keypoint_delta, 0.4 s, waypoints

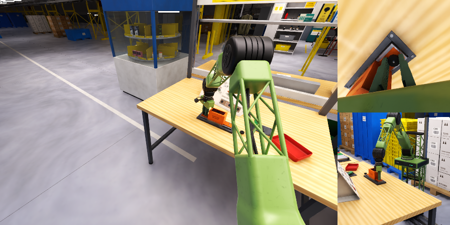R 273 633 867, 0 100 0, -34 0 94, 25. Base. Camera 666, 0 58 82, 100 0 0

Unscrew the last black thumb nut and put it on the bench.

R500500500502500532498500469 B500500500
